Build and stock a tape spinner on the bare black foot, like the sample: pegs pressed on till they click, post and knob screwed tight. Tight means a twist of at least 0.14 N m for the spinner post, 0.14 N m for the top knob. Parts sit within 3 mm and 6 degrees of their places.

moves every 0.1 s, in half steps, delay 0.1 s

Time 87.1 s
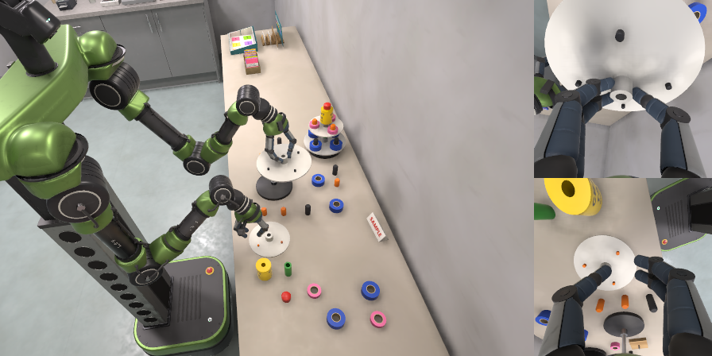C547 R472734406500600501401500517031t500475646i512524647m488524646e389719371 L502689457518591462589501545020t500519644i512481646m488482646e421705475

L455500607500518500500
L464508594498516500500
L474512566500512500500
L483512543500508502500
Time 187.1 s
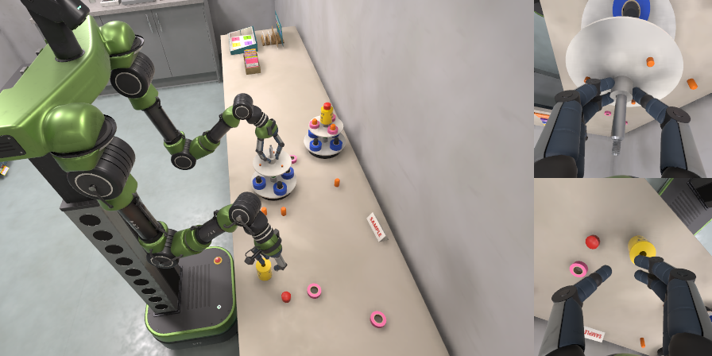C547 R489726372500600500423500564031t500476645i512524646m488523646e404719384 L492717481512592462592504539020t500519644i512480646m488482646e401717494

L498518500
hold
hold
hold
R502502526500496500500 Lt500494498i500507498m500505498
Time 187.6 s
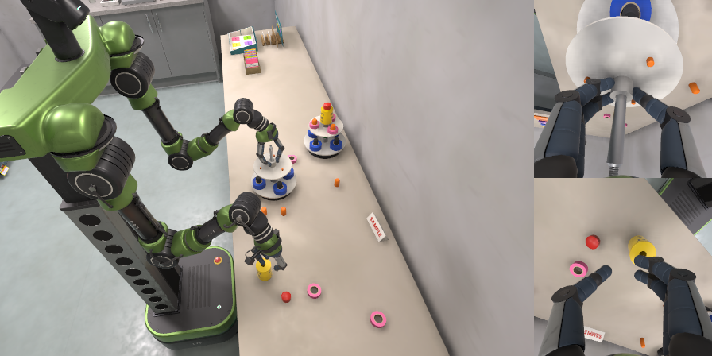C547 R489726372500600500423500564031t500476645i512524646m488523646e404719384 L492721481513591462592504540020t500519644i512480646m488482646e397718494

R508504555500492500500 Lt500501500i500501500m500501500
R514508591500486500500 Lt500501500i500498500m500498500
R517510611500482500500 L498496500t500502500i500497500m500497500
R518512625500480500500 L498478502t500503500i500496500m500496500
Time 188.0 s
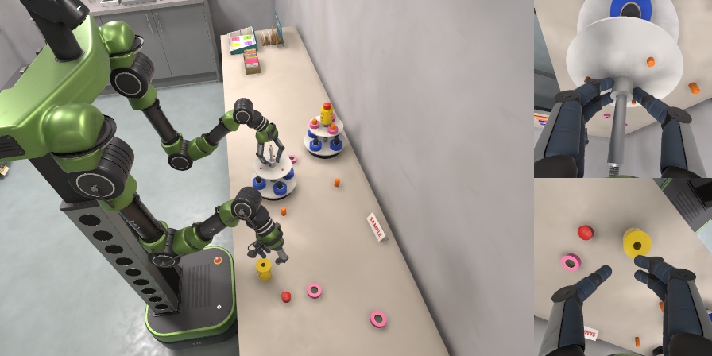C547 R490727380500600500420500561031t500476645i512524646m488523646e405719385 L492721481513592462592504540023t500521645i512479647m488481646e397718494

R520512628500480500500 L493458510t500508500i500492500m500492500
R521510630502480500500 L486448529t500511501i500491500m500489501
R519512630502480500500 L476452553
R519510630502480500500 L473468570502496502500i500496500
